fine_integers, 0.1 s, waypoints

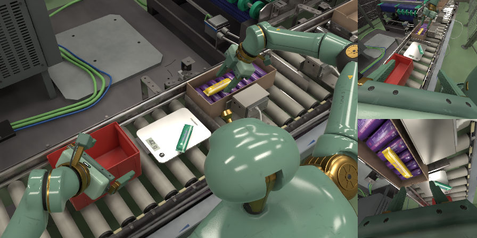R 602 -358 156, 27 36 -89, -94 29 -17, 60. L 425 149 318, 39 -72 -57, -92 -30 -25, 110. Camera -85 308 1031, 54 -38 -75, -58 -82 -1
60165,-35782,15643,-16407,21270,1671,5987,42490,14859,31846,19328,-16064,12177,11000

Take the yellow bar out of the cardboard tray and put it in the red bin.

64261,-37979,13636,-19583,19984,1312,5987,42501,14878,31896,19308,-16063,12183,11000
